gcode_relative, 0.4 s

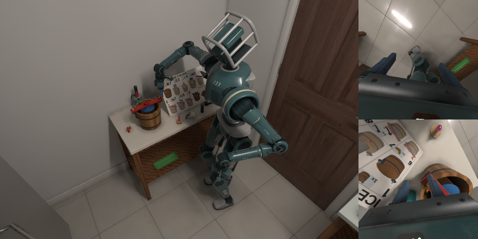R 380 -383 981, 1 -1 -100, 18 98 -1, 48. L 159 302 753, 3 -2 -100, 69 -72 4, 110. Base. Camera 500 973 1939, -13 -73 -68, -97 22 -6

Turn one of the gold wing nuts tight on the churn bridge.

T1 G91 G1 X35.3 Y3.8 Z0.4 A0.0 B0.0 C0.0 S48.5
